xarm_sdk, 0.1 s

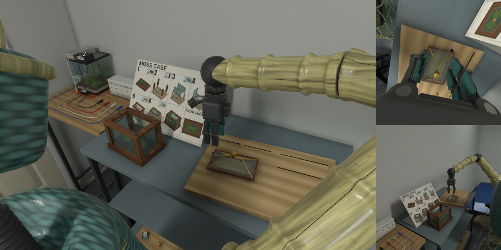R 603 -133 153, 0 1 -100, 100 -9 0, 50. Camera -18 -289 660, 75 30 -59, 34 -94 -5
arm.set_servo_cartesian([603.2, -133.1, 153.5, 179.8, -0.5, 85.1])
arm.set_gripper_position(377)

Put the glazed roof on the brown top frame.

arm.set_servo_cartesian([608.4, -184.0, 143.0, 180.0, 0.1, 86.6])
